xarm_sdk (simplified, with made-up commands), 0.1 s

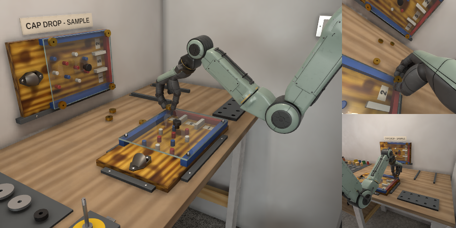R 520 360 63, 0 0 -100, 87 50 0, 18, tips 17 34 148, 30 69 148, 10 73 150, -14 51 67. Base. Camera -454 685 455, 87 -30 -39, -33 -95 0
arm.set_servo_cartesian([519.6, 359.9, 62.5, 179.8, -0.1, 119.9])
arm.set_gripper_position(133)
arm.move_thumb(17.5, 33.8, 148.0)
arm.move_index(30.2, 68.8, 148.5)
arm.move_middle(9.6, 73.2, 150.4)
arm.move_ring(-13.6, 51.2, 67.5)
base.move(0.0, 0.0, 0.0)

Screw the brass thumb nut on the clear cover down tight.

arm.set_servo_cartesian([519.6, 358.5, 62.3, 179.9, -0.1, 117.9])
arm.set_gripper_position(24)
arm.move_thumb(24.6, 58.4, 140.4)
arm.move_index(28.6, 60.8, 145.0)
arm.move_middle(7.1, 55.5, 142.3)
arm.move_ring(-13.5, 50.6, 68.0)
base.move(0.2, 0.0, 0.0)
